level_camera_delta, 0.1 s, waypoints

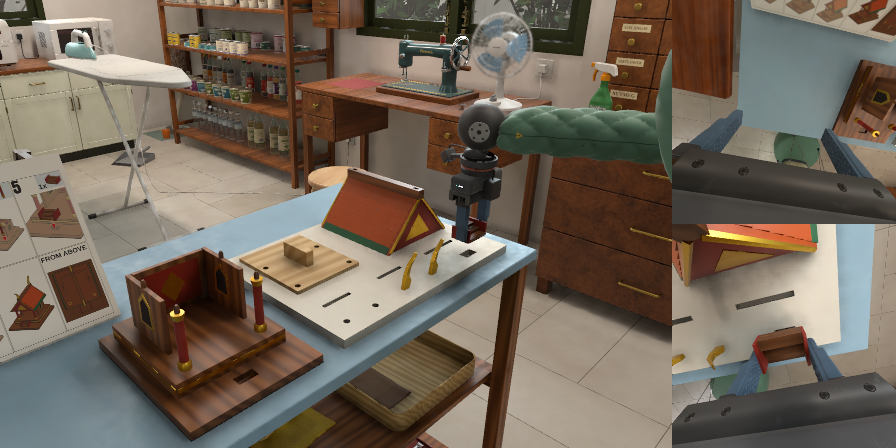R 266 474 1029, 0 100 0, 72 1 70, 59. L -447 270 495, 0 100 0, 74 0 67, 110. Camera 548, 0 41 91, 100 1 0

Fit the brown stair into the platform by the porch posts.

R462451464499500499490 L500500500500500500500
